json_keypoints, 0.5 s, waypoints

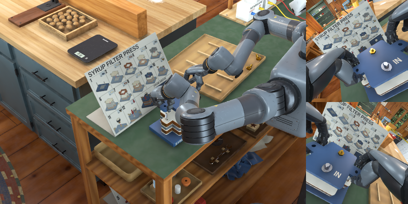R 494 9 155, 3 13 -99, 98 -18 0, 27, tips 17 25 123, 25 68 124, 6 68 125, -14 42 57. L 525 164 156, -3 -13 -99, -98 20 0, 27, tips 16 -25 123, 26 -69 124, 6 -69 124, -13 -42 57. Base. Camera -220 1238 1294, 46 -61 -65, -81 -58 -3
{"right": {"points": [490.2, -7.3, 274.2, 470.4, 13.2, 155.3, 516.9, 4.6, 155.4], "thumb": [17.0, 24.6, 123.2], "index": [25.5, 68.5, 124.4], "middle": [5.6, 68.2, 124.5], "ring": [-13.5, 42.5, 56.5]}, "left": {"points": [528.8, 180.0, 274.5, 501.9, 168.9, 155.7, 548.3, 159.2, 155.5], "thumb": [16.2, -24.8, 123.1], "index": [25.5, -68.6, 124.2], "middle": [5.6, -68.6, 124.3], "ring": [-13.5, -42.0, 56.8]}, "base": [0.0, 0.0, 0.000]}

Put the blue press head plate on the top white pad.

{"right": {"points": [481.9, -4.1, 263.4, 469.0, 15.2, 144.5, 501.1, 9.3, 144.5], "thumb": [21.8, 64.4, 105.4], "index": [23.5, 46.4, 116.5], "middle": [5.6, 47.0, 115.2], "ring": [-13.4, 42.1, 56.8]}, "left": {"points": [520.5, 187.4, 264.1, 500.6, 175.0, 145.2, 532.7, 168.5, 145.1], "thumb": [21.7, -65.1, 105.3], "index": [23.5, -48.3, 117.2], "middle": [5.6, -48.1, 115.2], "ring": [-13.3, -41.7, 57.0]}}
